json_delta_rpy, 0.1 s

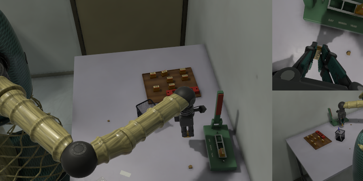R 783 -530 79, 11 -5 -99, -39 -92 0, 14. Base. Camera 334 -1285 1340, 19 63 -75, 94 -34 -5

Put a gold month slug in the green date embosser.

{"arm": {"position": {"x": 8.2, "y": -7.2, "z": 7.5}, "rotation": {"roll": -3.0, "pitch": -2.2, "yaw": 7.6}, "grip": 0.00}}
